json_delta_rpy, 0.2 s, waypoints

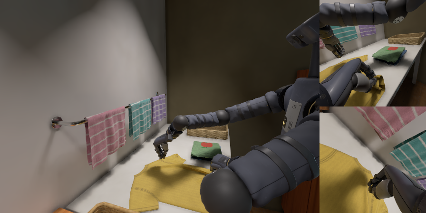R 636 0 88, 1 -16 -99, 100 0 1, 0, tips 13 40 124, 22 51 126, 4 51 126, -12 51 122, -28 53 109. L 346 -51 53, 4 -56 -83, -86 41 -31, 0, tips 16 -45 122, 18 -58 126, 4 -56 125, -12 -51 121, -28 -53 109. Base. Camera 313 712 492, 41 -89 -18, -91 -41 -3

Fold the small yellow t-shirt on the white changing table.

{"right": {"position": {"x": -1.2, "y": 18.6, "z": -14.9}, "rotation": {"roll": -0.5, "pitch": 0.0, "yaw": 0.0}, "thumb": {"thumb_x": 1.0, "thumb_y": 2.6, "thumb_z": -1.1}, "index": {"index_x": -1.0, "index_y": -0.9, "index_z": -0.5}, "middle": {"middle_x": 0.0, "middle_y": -0.6, "middle_z": -0.1}, "ring": {"ring_x": 0.0, "ring_y": 0.1, "ring_z": 0.0}, "little": {"little_x": 0.1, "little_y": 0.1, "little_z": 0.0}}, "left": {"position": {"x": 0.2, "y": 6.8, "z": -3.8}, "rotation": {"roll": -3.2, "pitch": 0.1, "yaw": 0.0}, "thumb": {"thumb_x": 2.9, "thumb_y": -23.0, "thumb_z": -12.0}, "index": {"index_x": 1.2, "index_y": 19.8, "index_z": -8.0}, "middle": {"middle_x": 0.4, "middle_y": 7.9, "middle_z": -3.9}, "ring": {"ring_x": 0.0, "ring_y": 0.1, "ring_z": 0.0}, "little": {"little_x": 0.1, "little_y": -0.4, "little_z": 0.0}}}
